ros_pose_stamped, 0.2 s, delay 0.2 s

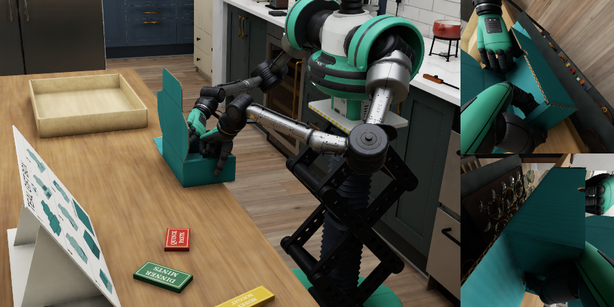R 513 -115 873, 78 -2 -63, 2 100 -1, 0, tips 17 40 124, 24 52 126, 5 51 124, -13 49 121, -27 49 109. L 460 94 889, 23 13 -97, -6 99 12, 8, tips 14 -35 123, 23 -58 124, 7 -58 124, -10 -43 55, -22 -42 50. Base. Camera 929 1478 1552, -32 -87 -39, -94 34 2
right_pose: {position: {x: 0.5134, y: -0.1146, z: 0.8726}, orientation: {x: 0.008, y: 0.902, z: -0.008, w: 0.431}}
right_gripper: {position: 0.0000}
right_thumb: {thumb_x: 0.0165, thumb_y: 0.0396, thumb_z: 0.1240}
right_index: {index_x: 0.0237, index_y: 0.0519, index_z: 0.1260}
right_middle: {middle_x: 0.0053, middle_y: 0.0511, middle_z: 0.1242}
right_ring: {ring_x: -0.0132, ring_y: 0.0490, ring_z: 0.1210}
right_little: {little_x: -0.0272, little_y: 0.0489, little_z: 0.1090}
left_pose: {position: {x: 0.4596, y: 0.0938, z: 0.8885}, orientation: {x: -0.021, y: 0.991, z: 0.063, w: 0.115}}
left_gripper: {position: 0.0080}
left_thumb: {thumb_x: 0.0141, thumb_y: -0.0349, thumb_z: 0.1234}
left_index: {index_x: 0.0228, index_y: -0.0579, index_z: 0.1244}
left_middle: {middle_x: 0.0065, middle_y: -0.0579, middle_z: 0.1239}
left_ring: {ring_x: -0.0105, ring_y: -0.0430, ring_z: 0.0546}
left_little: {little_x: -0.0223, little_y: -0.0422, little_z: 0.0503}
base: {forward: 0.0000, left: 0.0000, turn_left: 0.000}

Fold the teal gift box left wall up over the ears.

right_pose: {position: {x: 0.5126, y: -0.1154, z: 0.8662}, orientation: {x: 0.007, y: 0.902, z: -0.009, w: 0.432}}
right_thumb: {thumb_x: 0.0168, thumb_y: 0.0698, thumb_z: 0.1089}
right_index: {index_x: 0.0185, index_y: 0.0323, index_z: 0.1162}
right_middle: {middle_x: 0.0050, middle_y: 0.0434, middle_z: 0.1191}
right_ring: {ring_x: -0.0112, ring_y: 0.0420, ring_z: 0.1180}
right_little: {little_x: -0.0272, little_y: 0.0479, little_z: 0.1090}
left_pose: {position: {x: 0.4601, y: 0.0927, z: 0.8900}, orientation: {x: -0.007, y: 0.979, z: 0.173, w: 0.108}}
left_gripper: {position: 0.0066}
left_thumb: {thumb_x: 0.0143, thumb_y: -0.0353, thumb_z: 0.1231}
left_index: {index_x: 0.0225, index_y: -0.0564, index_z: 0.1236}
left_middle: {middle_x: 0.0064, middle_y: -0.0567, middle_z: 0.1233}
left_ring: {ring_x: -0.0105, ring_y: -0.0430, ring_z: 0.0536}
left_little: {little_x: -0.0214, little_y: -0.0413, little_z: 0.0511}
base: {forward: 0.0000, left: 0.0001, turn_left: 0.000}
